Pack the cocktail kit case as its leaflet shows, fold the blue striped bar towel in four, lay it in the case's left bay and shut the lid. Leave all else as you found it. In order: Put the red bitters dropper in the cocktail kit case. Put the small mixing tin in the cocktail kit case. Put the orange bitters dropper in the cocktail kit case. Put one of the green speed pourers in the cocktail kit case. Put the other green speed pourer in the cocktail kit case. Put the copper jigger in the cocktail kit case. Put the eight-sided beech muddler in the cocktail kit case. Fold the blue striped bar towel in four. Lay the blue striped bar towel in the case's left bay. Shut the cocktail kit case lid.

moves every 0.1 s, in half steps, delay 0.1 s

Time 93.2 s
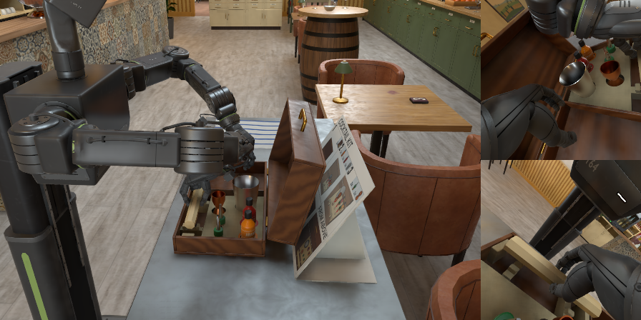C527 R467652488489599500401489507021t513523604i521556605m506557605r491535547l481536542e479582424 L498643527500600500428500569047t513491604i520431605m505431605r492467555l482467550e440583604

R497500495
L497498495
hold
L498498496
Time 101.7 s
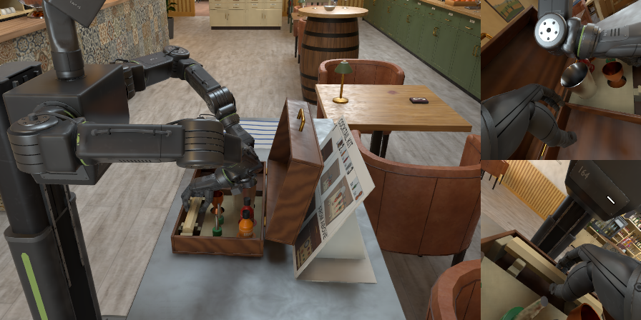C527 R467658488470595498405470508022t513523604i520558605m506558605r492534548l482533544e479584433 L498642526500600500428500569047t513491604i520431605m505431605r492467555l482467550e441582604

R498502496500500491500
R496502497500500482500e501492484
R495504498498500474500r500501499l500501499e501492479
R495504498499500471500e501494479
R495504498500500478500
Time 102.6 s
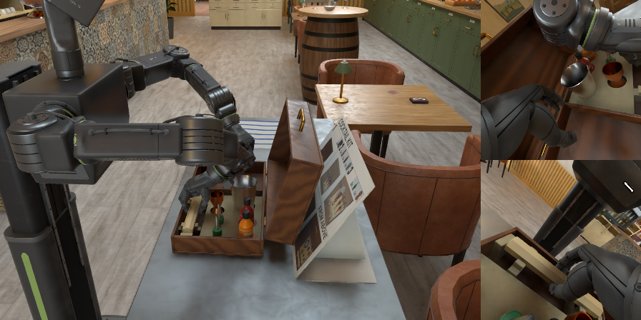C527 R466658488487599497401487508022t513523604i520558605m506558605r492535547l482535543e479581429 L498642526500600500428500569047t513491604i520431605m505431605r492467555l482467550e441582603

R499502498t500506499i500496499m500496499
R499500498t500499500i500501500m501500500
Rt500499500m500501500
R499498498t500498500i500502500m500502500
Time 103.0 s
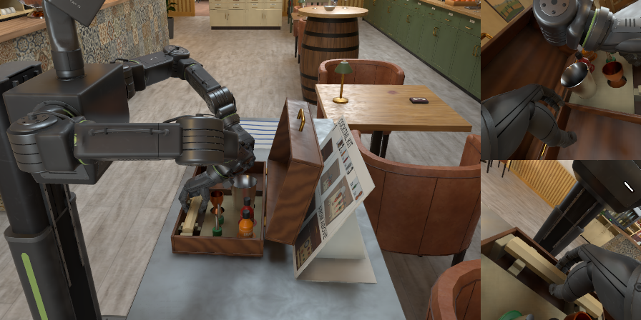C527 R466658488487599497401488508024t513522604i520559605m506559605r492535547l482535543e479581429 L498642526500600500428500569047t513491604i520431605m505431605r492467555l482467550e441582603

R498492496t500498500i500502500m500502500
R498472496t500496500i500504500m500504500
R496450497t500494500i500504500m500505500r500500503l500500502
R497424499m500503500r500499503l500499503
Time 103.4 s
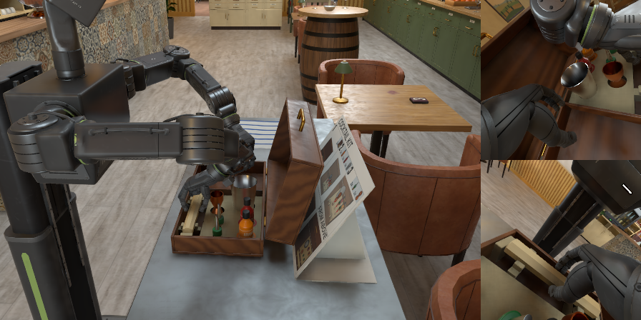C527 R466656488488599497401488508031t513519604i520562605m506562605r492535547l482535543e479580428 L498642526500600500428500569047t513491604i520431605m505431605r492467555l482467550e441582604

R497410499r500499506l501498505e495448482
R497414499r500500504l500499503e494448489
R496430497r500500503l500500503
R497456499r500500502l500500501
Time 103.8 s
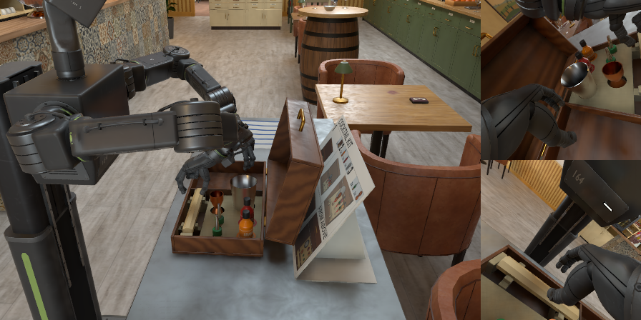C527 R466641488488599497401488508037t512515604i520564605m506565605r492535553l482533547e479572426 L498642526500600500428500569047t513491604i520431605m505431605r492467555l482467550e441582604

Rr500499503l501500502
Rr500500502
Rr500500501
hold
R496498497
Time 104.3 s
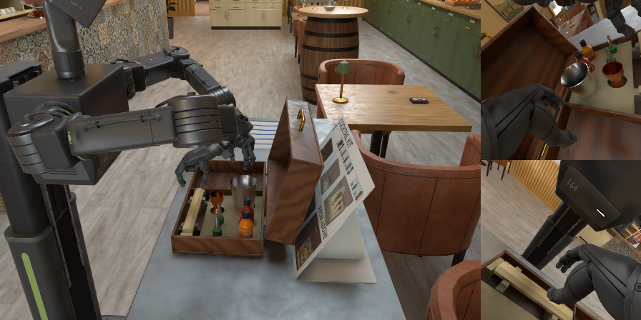C527 R466638488488599497401488508037t512515604i520564605m506565605r492534555l482533550e478569425 L498642526500600500428500569047t513491604i520431605m505431605r492467555l482467550e441582604

B499503500
B498507500
B497512499
B496517499
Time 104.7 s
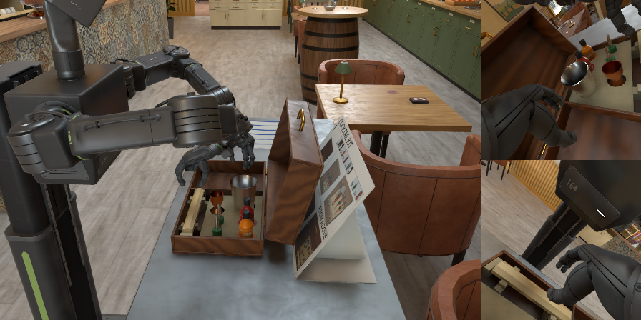C527 R466637489487599497401488508037t512515604i520564605m506565605r492534555l482533550e478569426 L497642528500600500428500569047t513491604i520431605m505431605r492467555l482467550e440582605

B495523499
R498500501 B494528499
B493532498
B491536498
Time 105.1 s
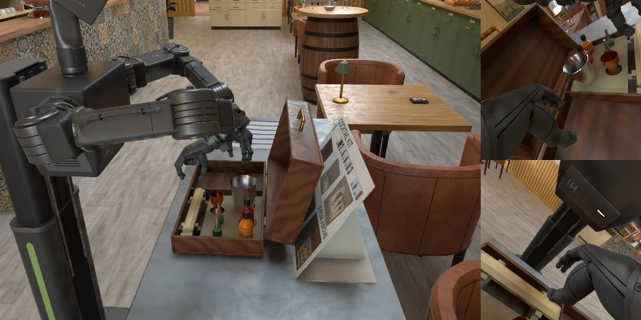C527 R464638499487599497401488508037t512515604i520564605m506565605r492534555l482533550e476569435 L496642538500600500428500570047t513491604i520431605m505431605r492467555l482467550e439582614

B490541498
B490545497
B489548497
B488552497
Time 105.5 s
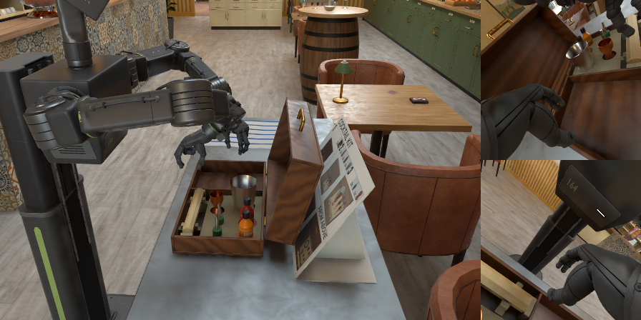C527 R461638517488599497401488509037t512515604i520564605m506565605r492534555l482533550e473569452 L493642555500600500429500570047t513491604i520431605m505431605r492467555l482467550e437582631

B487555497
B487558497
B486560497
B485563497
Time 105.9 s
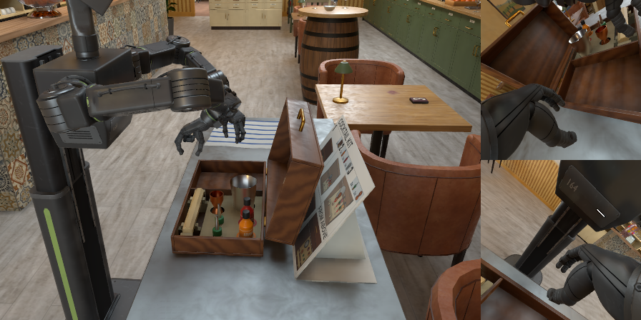C527 R458638540487599497401488510037t512515604i520564605m506565605r492534555l482533550e469569474 L490642578500600500429500571047t513491604i520431605m505431605r492467555l482467550e435582654

B485564497
B485566497
B485566496
B484567496
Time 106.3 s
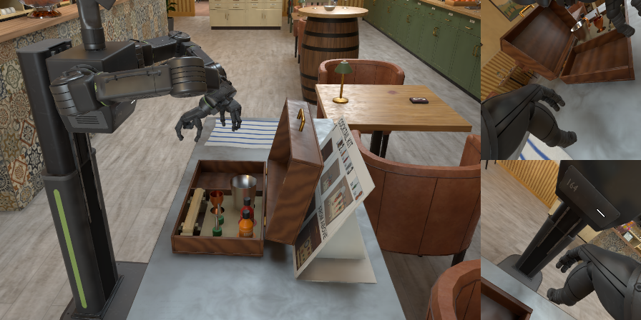C527 R454638568487599497401488511037t512515604i520564605m506565605r492534555l482533550e465569501 L487642606500600500430500572047t513491604i520431605m505431605r492467555l482467550e432582681

B484567496
B484567497
B485566497
B485565497
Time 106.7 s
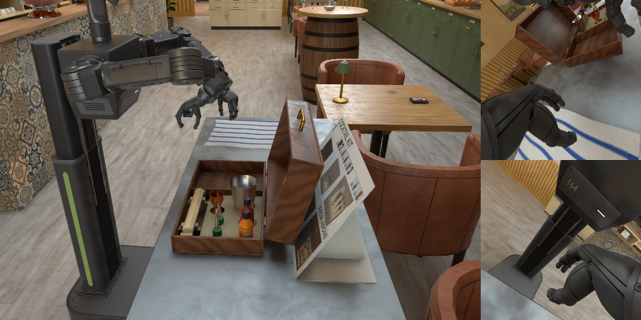C527 R450638596487599497401488512037t512515604i520564605m506565605r492534555l482533550e460569529 L484642633500600500431500572047t513491604i520431605m505431605r492467555l482467550e430582709

B486564496
B486562496
B486560497
B486557497
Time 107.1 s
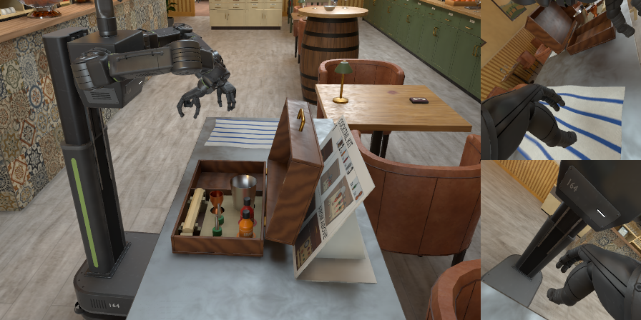C527 R448638622487599497402488513037t512515604i520564605m506565605r492534555l482533550e457569556 L481642660500600500432500573047t513491604i520431605m505431605r492467555l482467550e428582736

B487554497
B488550497
B489547498
B490543498
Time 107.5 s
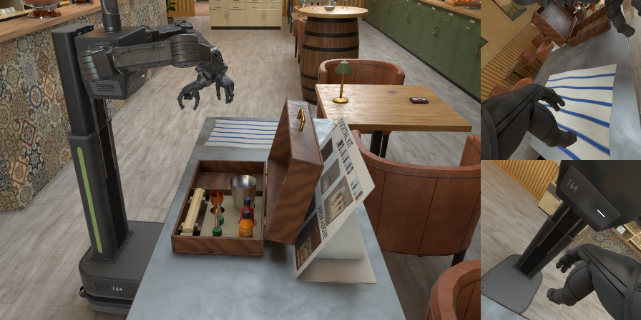C527 R445638645487599497402488514037t512515604i520564605m506565605r492534555l482533550e453569579 L479642682500600500432500574047t513491604i520431605m505431605r492467555l482467550e427582759

B491540498
B492535498
B493530498
B494525499
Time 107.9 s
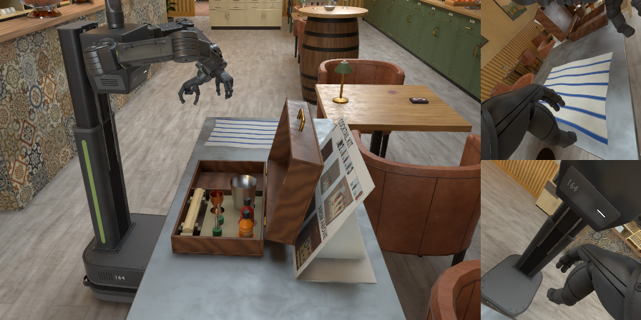C527 R443638661487599497402488514037t512515604i520564605m506565605r492534555l482533550e451569596 L477642698500600500433500574047t513491604i520431605m505431605r492467555l482467550e426582776

B495521499
B497516499
B498511499
hold
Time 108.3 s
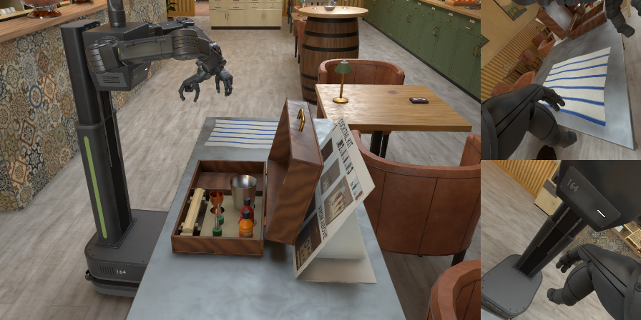C527 R443638669487599497402488515037t512515604i520564605m506565605r492534555l482533550e450569605 L477642706500600500433500574047t513491604i520431605m505431605r492467555l482467550e425582786

hold
hold
hold
hold
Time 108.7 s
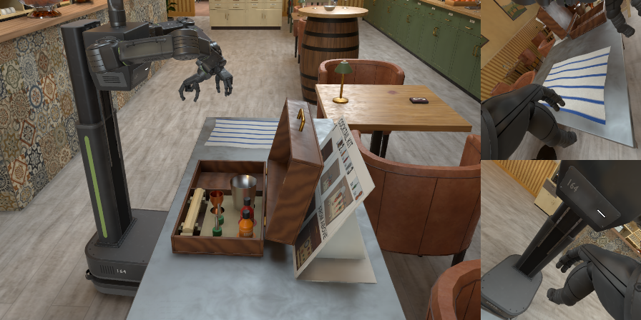C527 R443638669487599498402488515037t512515604i520564605m506565605r492534555l482533550e450569606 L477642706500600500433500574047t513491604i520431605m505431605r492467555l482467550e425582787

hold
hold
hold
hold
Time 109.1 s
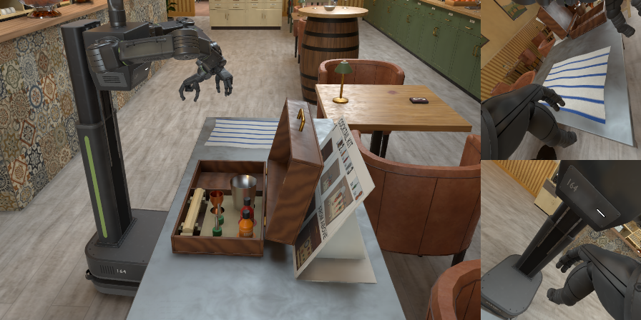C527 R443638670487599497402488515037t512515604i520564605m506565605r492534555l482533550e450569606 L477642706500600500433500574047t513491604i520431605m505431605r492467555l482467550e425582787

hold
R503502496496504497500
R509506491490512494500e501506497
R517512485483522489500e501514488
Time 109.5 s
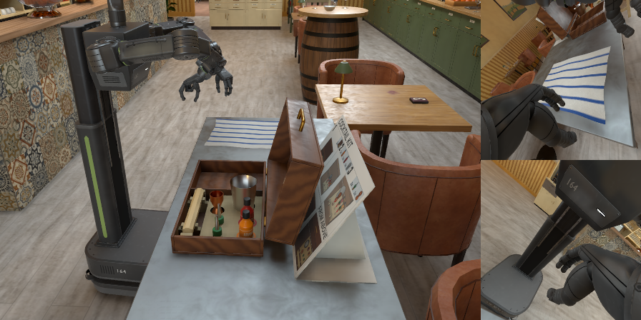C527 R443638669488599496402489516037t512515604i520564605m506565605r492534555l482533550e450569606 L477642706500600500433500574047t513491604i520431605m505431605r492467555l482467550e425582787

R525518478474532484500e501524479
R534524473468542478500e501524479
R542528469462554475500e499530471
R549530465459566469500e498530470
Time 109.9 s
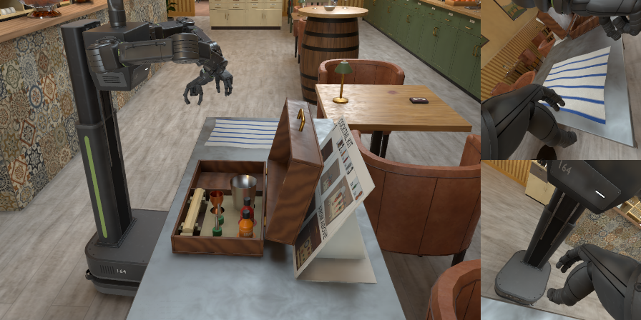C527 R448641665495598482407502536037t512515604i520564605m506565605r492534555l482533550e450571603 L477642706500600500433500574047t513491604i520431605m505431605r492467555l482467550e425582787

R557534461457578466500e496534466
R563536460460588462500e494538463
R568536458464600460500e491544457 Le501504497
R574536457467610459500e488546455 Le502498499
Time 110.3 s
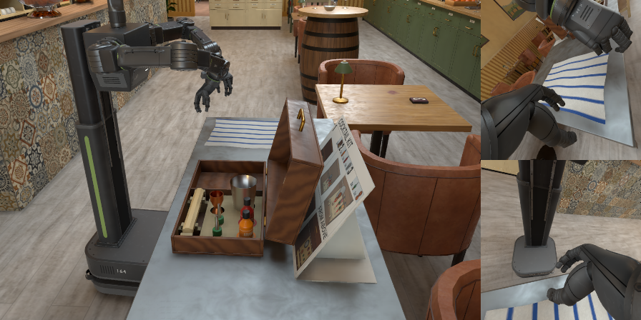C527 R459647658500591459436532570037t512515604i520564605m506565605r492534555l482533550e450577597 L477642706500600500433500574047t513491604i520431605m505431605r492467555l482467550e425583787

R578536455473620458500e486548456
R582536455481626456500e483546455
R586532453489628454500e480544454
R587530450498628454500e480544457
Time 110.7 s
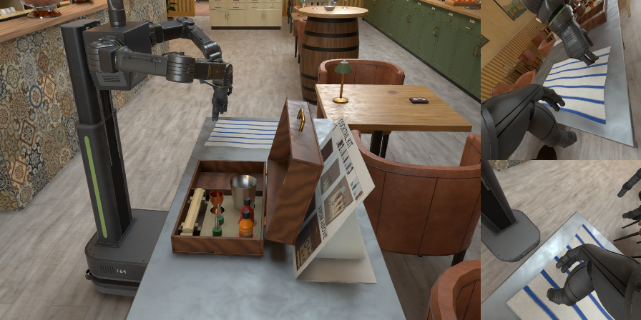C527 R473653650488585449505552585037t512515604i520564605m506565605r492534555l482533550e447585590 L477642706500600500433500574047t513491604i520431605m505431605r492467555l482467550e425582787

R588522447505624454500e478542457
R587518446513620455500e472544456
R582512446519612454500
R575508445522602455500
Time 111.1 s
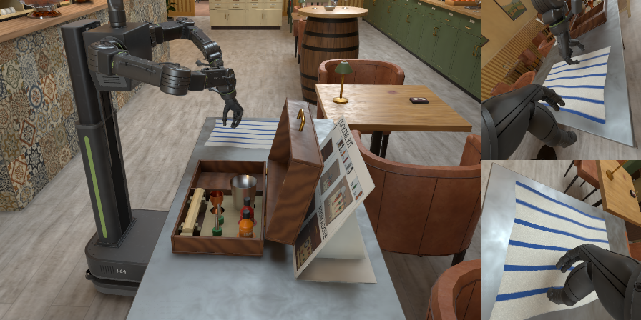C527 R488658642477591465573540555037t512515604i520564605m506565605r492534555l482533550e443592582 L477642706500600500433500574047t513491604i520431605m505431605r492467555l482467550e425583787

R569502446525590458500
R560498451525578462500
R551494455523566466500
R540494461519552472500
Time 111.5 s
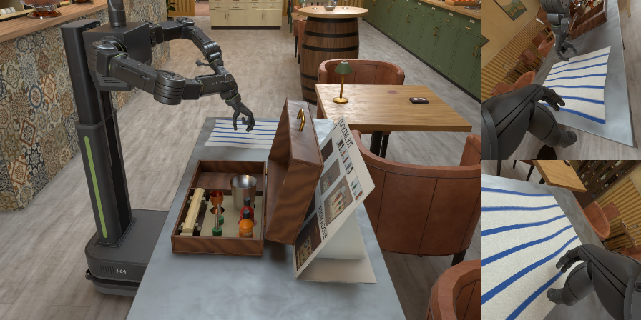C527 R500659634488599489598514512037t512515604i520564605m506565605r492534555l482533550e439598576 L477642706500600500433500574047t513491604i520431605m505431605r492467555l482467550e425583787

R529494469516538478500
R520494478511526483500
R509496486506514490500
hold
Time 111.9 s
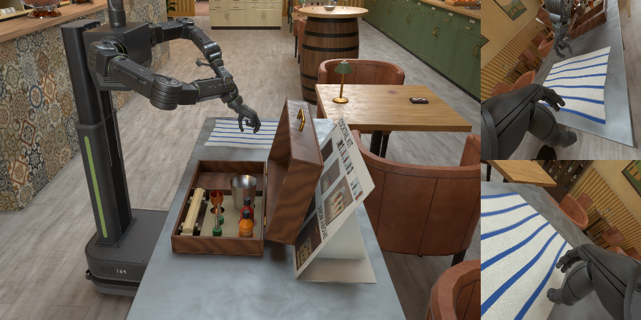C527 R506658630499600499599501490037t512515604i520564605m506565605r492534555l482533550e436601573 L477642706500600500433500574047t513491604i520431605m505431605r492467555l482467550e425583787

hold
hold
R498500501t500501501i500499500m499499500 L521510484500486500500t500496500i500504500m501503500
Rt500500501 L548520471500472500500t500495500i500505500m501505500
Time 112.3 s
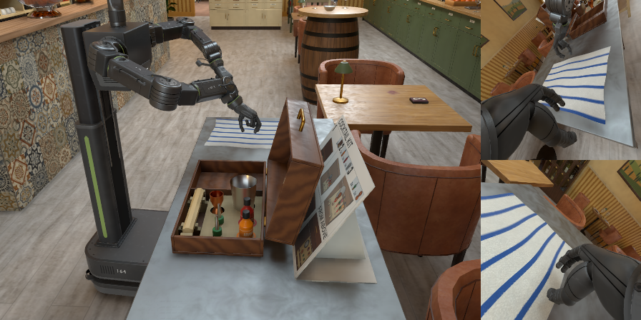C527 R506658629500600500599500489037t512515604i520564605m506565605r492534555l482533550e436601573 L477642706500600500433500574047t513491604i520431605m505431605r492467555l482467550e425583787

L573532455500456500500t500499500i500502500m500502500
L587536446500448500500t500491499i499504500m500504499r500500499
L591540441499444498500t500499500i500502500m500502500r499500500
L593540440499442498500t500492499i499505499m500505499e591530407
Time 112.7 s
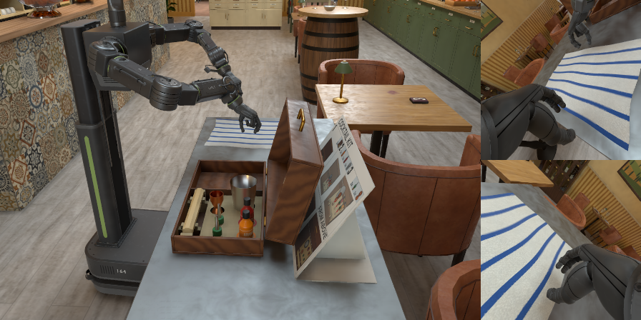C527 R506658630500600500599500489036t512515605i520563605m505564605r492534555l482533550e436601573 L490648699499600500416499555036t513484604i520436605m505436605r492467555l482467550e437585779

L592540443501442497500t500502500i501500500m500500501r500500501e584530402
L590536444501444497500i500499500e574530400
L576532451501452497500e557530411
L559524462499462498500e543524426
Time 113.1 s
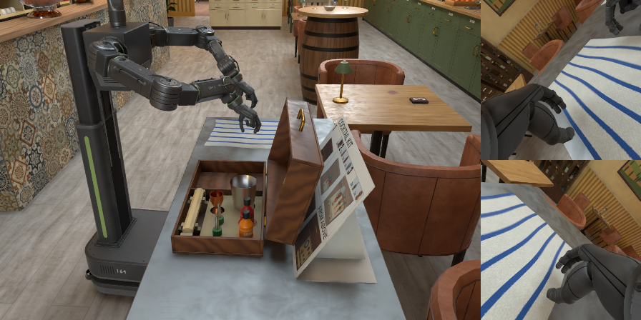C527 R506658629500600500599500489036t512515605i520563605m505564605r492534555l482533550e436601573 L506655689499600500403499524035t513484604i520437605m505437606r492467556l482467550e451590764

Re503494501 L535514477
L515504490501490497500
L503500496
hold
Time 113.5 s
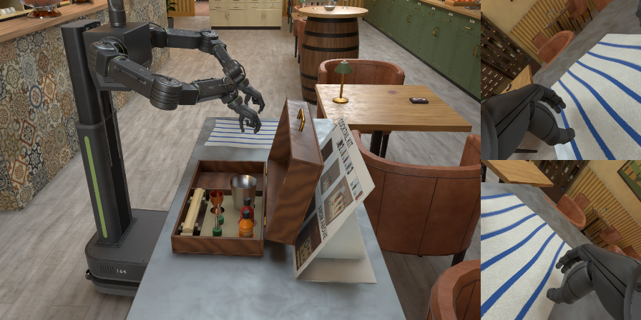C527 R506658629500600500599500489036t512515605i520563605m505564605r492534555l482533550e436601573 L512658685499600500401499512036t513485604i520436605m505437606r492467556l482467550e457593754

hold
hold
hold
R498498501 L498498501
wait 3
R499520498t500503500i500498500m500499500 L498520501t500498500i500501500m500502499
R501540497t501509498i500496499m500496499r500500499l500500499 L499540498498498501500t501490499i500505500m500506499r500499498l500500499
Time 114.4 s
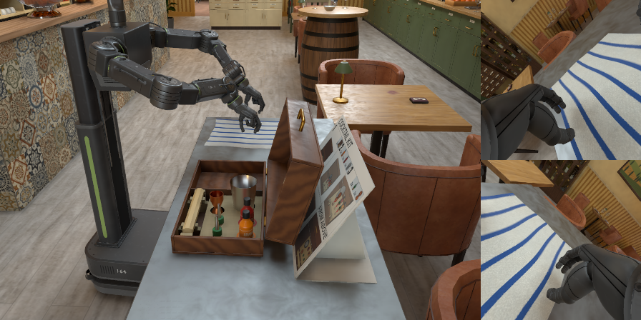C527 R506658630500600500599500489036t512515605i520563605m505564605r492534555l482533550e436600573 L512658685500600500401500512036t513485604i520436605m505437606r492467556l482467550e457593754

R501554497t500504500i500498500m500499500r500499500l500500501 L498554496t500497500i500501500m500502499r500500499l501500500
R503554496t500499500m500499500 L500554496t501489498i499505499m500505498r500500498l500500499
R501546497l500500501 L498546496t499504501i500499500m500498500r500500501l500500501
R499534498 L499534498m500498501
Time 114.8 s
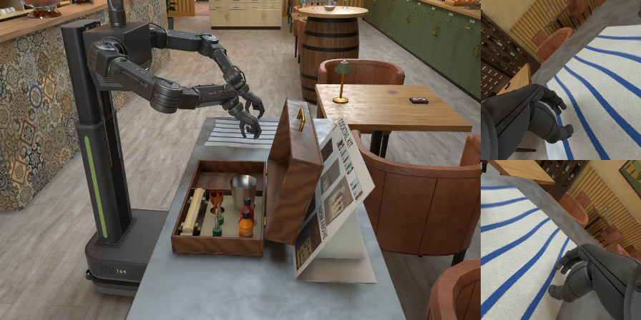C527 R507666629500600500599500489029t513520605i520561605m505562605r492534555l482533550e436605574 L512666685499600500401499511026t513479604i520439605m505441604r492466555l482467550e457597752

R497520499 L497520499
hold
hold
Ri500501500
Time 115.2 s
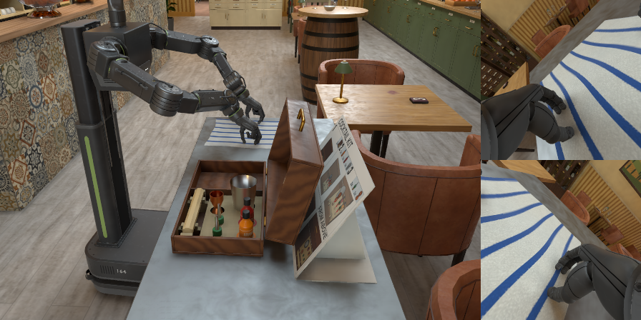C527 R507670629500600500599500489032t513517605i520561605m505561605r492533555l482533550e436607575 L513670685500600500401500511031t512483605i520439605m505439605r492466556l482467550e456600751

Lm500499500
Rt500504500i500497500m500498500 Lt500496500i500502500m500502500
Rt500506500i500495500m500495500 Lt500494500i500504500m500505500
Ri500495500 Li500504500
Rt500505500i500495500m500495500 Lt500495500i500504500m500505500
Rt500505500i500495500m500495500 L498500501t500495500i500504500m500505500
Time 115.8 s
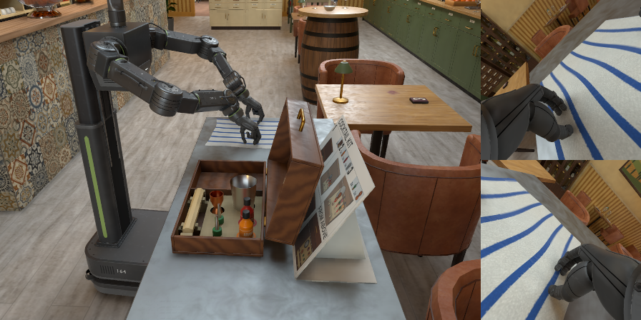C527 R507670629500600500599500489024t513521605i520557605m505558605r492533555l482533550e436607575 L513670685500600500401500511023t512478605i520442605m505443605r492466556l482467550e456600751

Ri500495500m500495500 Li500504500m500505500
Rt500505500i500494500m500495500 Lt500495500i500504500m500505500
Rt500505500i500494500m500495500 Lt500495500i500505500m500505500
Rt500505500i500494500m500495500 Lt500494500i500505500m500505500
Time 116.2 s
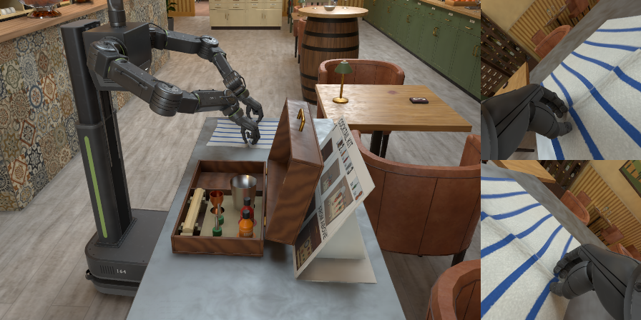C527 R507670629500600500599500489014t513525605i520552606m505552605r492533555l482533550e436607575 L512670685500600500401500511014t513474605i520446605m506448605r492466556l482467550e456600751

Rt500505500i500494500m500495500 Lt500494500i500505500m500505500
Rt500506500i500494500m500495500 Lt500494499i500505500m500505500
Rt499506500i500494499m500495500 Lt500493499i500505500m500505500
Rt499506500i499493499m500495500 Lt500494500i500506500m500505500
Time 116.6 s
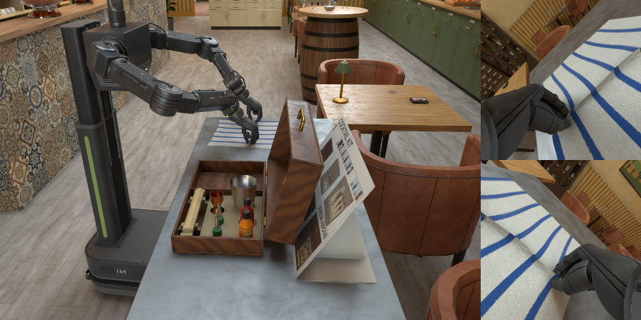C527 R507670629500600500599500489002t513531605i520545606m505546605r492533555l482533550e436607575 L512670685500600500401500511003t513469605i520452606m506454605r492466556l482467550e456600751

Rt499507499m500494499 Lt500494500i500506500m500506500
Rt499503499m500493499 Lt500495499i500507498m500507499
Rt500513496i498494498m500495497 Lm499503498
Rt502528489i495488495m499489493r500501498l500500498 Lt501478492i497510496m498509494r500500499l501500499
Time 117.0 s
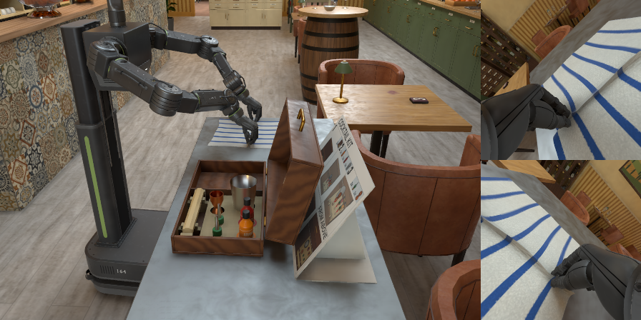C527 R507670629500600500599500489000t513531606i521542606m505543607r492533555l482533550e436607575 L513670685500600500401500511000t513469606i521456606m506457607r492466556l482467550e456600751

Rt504541478i493482491m498484488r500500497 Lt503463484i495513494m497514491r500500497l501500498
R497500499t506543475i494479489m498481487 L498500501t505454475i493517491m498518488
R497484499500498500500t507542475i497478488r500500498l501500498 L500484500502498499500m498514491l501500498
R499468498i494479489r500500498e503480492 L499466498r500500498l501500498
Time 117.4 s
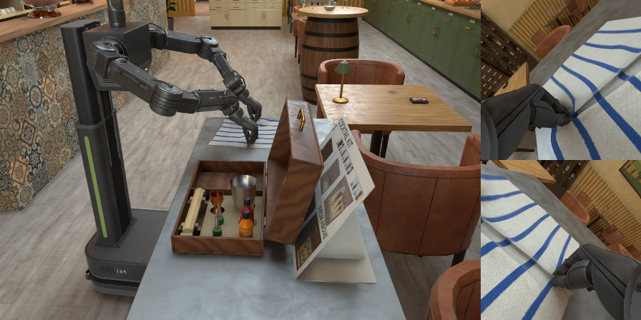C527 R507670629500600500599500489000t512533606i519543606m505543606r492534553l482533548e436607575 L512670685499600500401500511000t513462605i521458605m505463603r492466553l482467549e456600751

R499466498r500500498l501500498e503480492 L497466499m498514491r500500498
Rr500500498l500500498e503486496 Lr500500498l500500498
Rr500500498 L496492502r500500498l500500498
Rr500500498l500500498 Lr500500498l500500498
